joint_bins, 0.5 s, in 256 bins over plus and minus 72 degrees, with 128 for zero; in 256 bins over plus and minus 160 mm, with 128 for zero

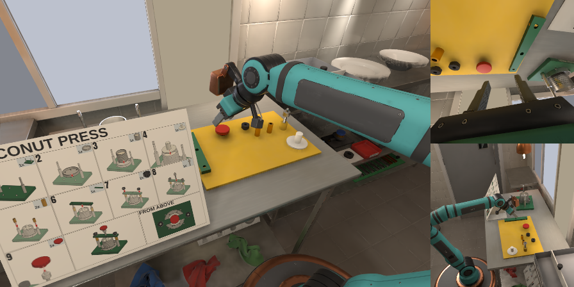R joints -15 -22 116 4 52 -6, 537 141 143, 53 19 -83, -34 94 1, 52. Base. Camera 4 398 533, 70 -30 -64, -39 -92 1

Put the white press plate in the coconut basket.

146 114 140 114 125 151 122 128 128 128
